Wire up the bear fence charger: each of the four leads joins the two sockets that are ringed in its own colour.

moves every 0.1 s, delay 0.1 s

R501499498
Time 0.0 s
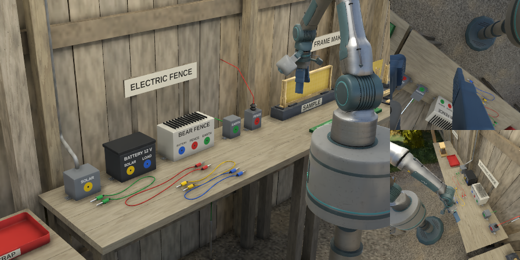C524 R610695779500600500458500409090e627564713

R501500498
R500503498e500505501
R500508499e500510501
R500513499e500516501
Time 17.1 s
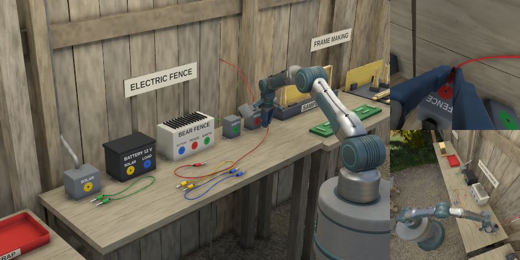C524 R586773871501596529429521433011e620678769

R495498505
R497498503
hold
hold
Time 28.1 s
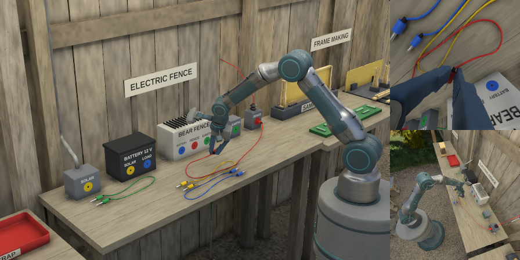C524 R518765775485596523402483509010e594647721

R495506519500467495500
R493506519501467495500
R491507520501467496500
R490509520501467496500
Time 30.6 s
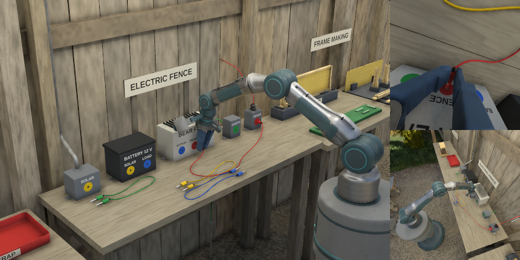C524 R504772797483598509430494429010e584671739

R501498499
hold
hold
R498498503
R495498506
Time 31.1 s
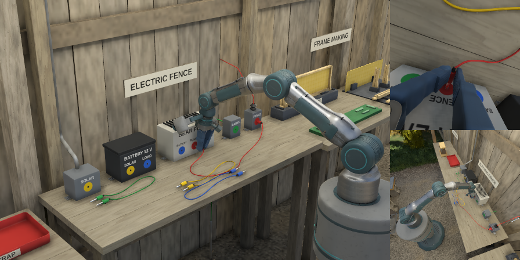C524 R503772798484598509430495429010e584672739

R496499505
R498498503501500501510
R499498501501500501508
R500498501
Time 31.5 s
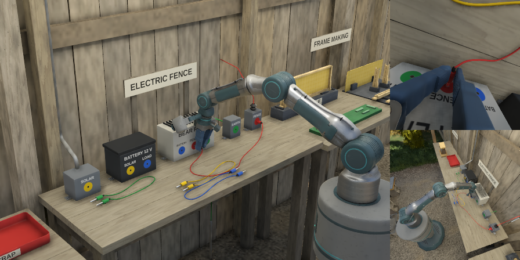C524 R502772799484598509430495429020e583674739

hold
hold
R502502498502503502500
R502506496504506504500
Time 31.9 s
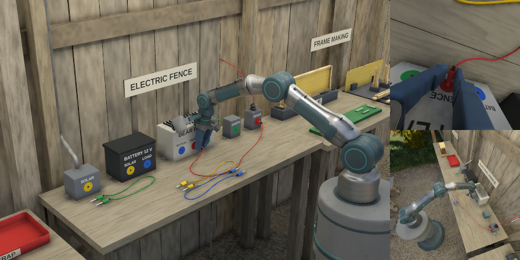C524 R502773799483598510429495430018e583673739

R503505496503505503500
hold
hold
R502499500501500500482
hold
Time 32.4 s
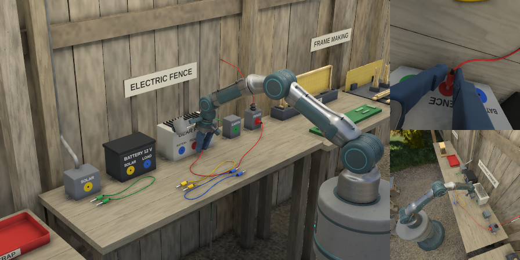C524 R502774798481597513426495433018e584671738

hold
hold
hold
hold
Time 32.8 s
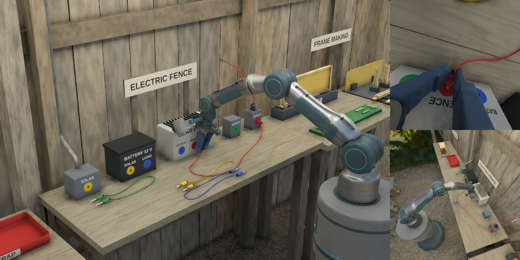C524 R502774798481597514426495433013e584671738

R501498500
R499498502
R496498506500501500500
R494498509
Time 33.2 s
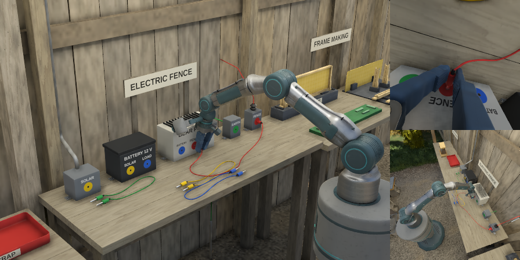C524 R502774799481597513426495433013e583672738

R493498510
R491497511
R491498512
hold
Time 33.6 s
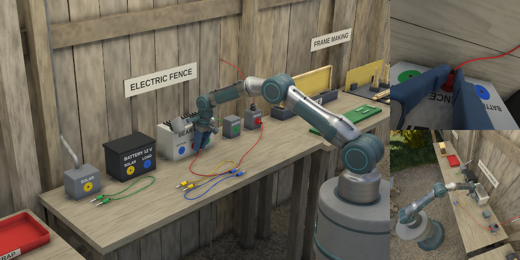C524 R499774801482598513426495433013e582677740

R496498507
hold
hold
R499498504
R501498501501500501510
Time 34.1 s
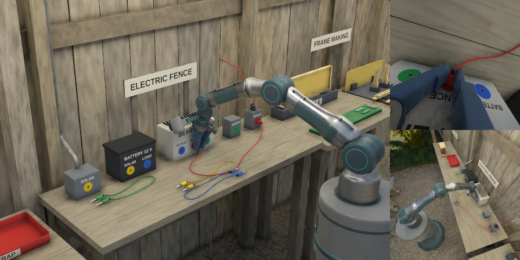C524 R499774801482598513426495433013e582677740

R502498500501500501507
hold
hold
R503496499
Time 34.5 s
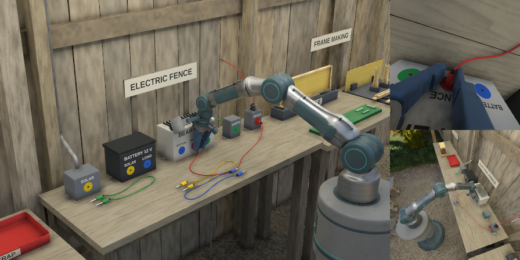C524 R499774802481597513426495433020e582675740

R505489497
R507480493
R511470489
R514464486
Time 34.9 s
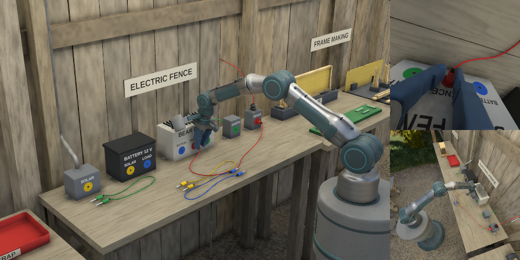C524 R502768800481597513426495433020e585669737

R516465481
R518471477
R516487480
R512501486
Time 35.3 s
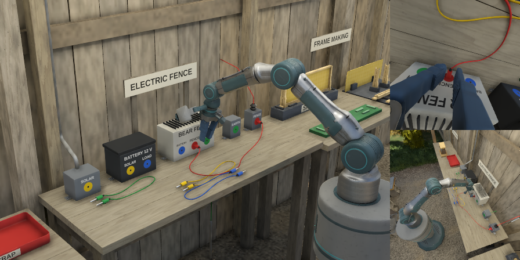C524 R508757792481597514426495433020e591656731

R506507493
hold
R501498499
hold
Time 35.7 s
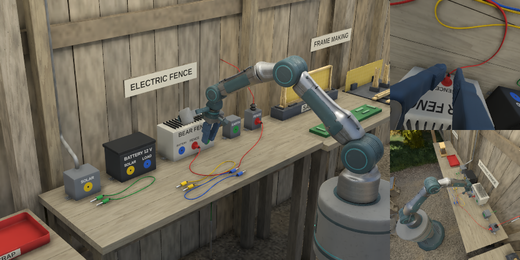C524 R510759790481597513426495433020e591655731

hold
hold
hold
R501498498
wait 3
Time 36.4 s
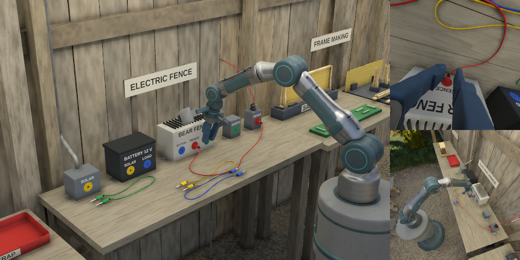C524 R510759790481597513426495433020e592655731

hold
B502504500
B504510500
B507518500
B511525500
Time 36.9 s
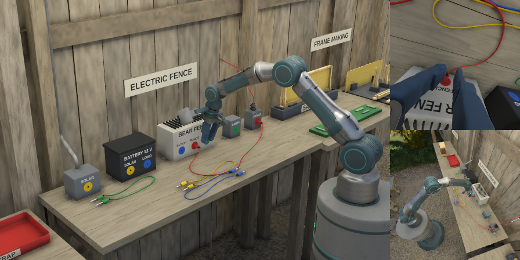C524 R507759788481597513426495433020e589655728

R500499498 B514532500
B517539500
B519546500
B522551499
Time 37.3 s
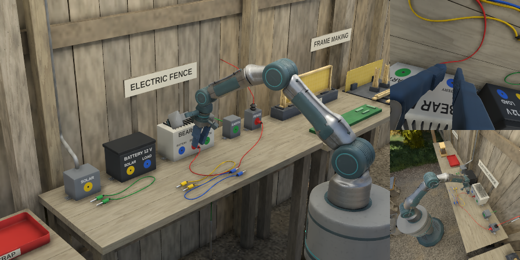C524 R495759777481597513426495433020e576655717

B524556499
B526561500
B527565500
B528567500
